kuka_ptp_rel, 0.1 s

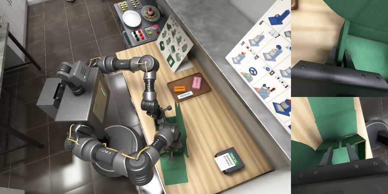R joints 112 25 -121 98 -67 16 63, 546 -222 88, 1 -1 -100, -99 -14 -1, 43. L joints 105 -9 -119 99 -66 -12 24, 525 -7 30, 41 4 -91, 12 -99 2, 24. Torso joints 695. Base. Camera 489 -530 1183, -9 53 -84, 100 2 -9

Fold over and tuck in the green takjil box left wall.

R: PTP_REL {A1 0.07, A2 0.00, A3 0.06, A4 0.20, A5 -0.04, A6 -0.06, A7 0.19}
R: GRIP(43.9)
L: PTP_REL {A1 0.76, A2 0.47, A3 0.49, A4 1.03, A5 -0.52, A6 0.30, A7 0.46}
L: GRIP(9.6)
